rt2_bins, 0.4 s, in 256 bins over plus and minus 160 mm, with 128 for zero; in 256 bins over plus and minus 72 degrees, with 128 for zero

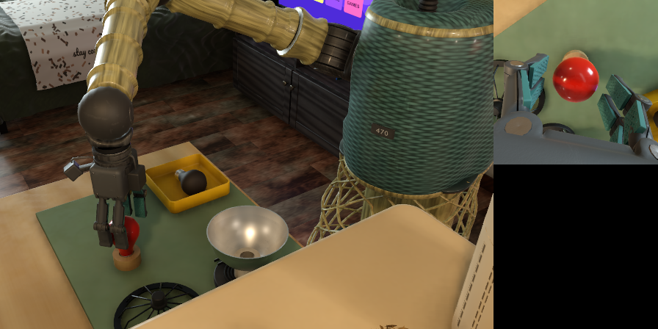R 838 -214 103, -1 0 -100, -90 -44 1, 80. Camera 1309 424 731, -67 -51 -54, -61 79 1

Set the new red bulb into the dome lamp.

0 128 128 119 128 128 128 129
